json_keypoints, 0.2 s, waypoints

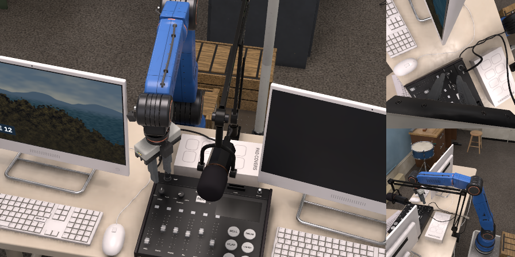R 906 -21 140, -15 1 -99, -81 58 13, 38. Camera 2174 277 1470, -74 -12 -66, -18 98 2
{"arm": {"points": [924.0, -22.2, 259.1, 929.7, -37.3, 136.8, 883.2, -4.0, 144.1]}}

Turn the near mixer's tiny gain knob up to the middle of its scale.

{"arm": {"points": [914.3, -21.8, 294.2, 935.1, -48.7, 169.2, 856.4, 7.7, 182.1]}}
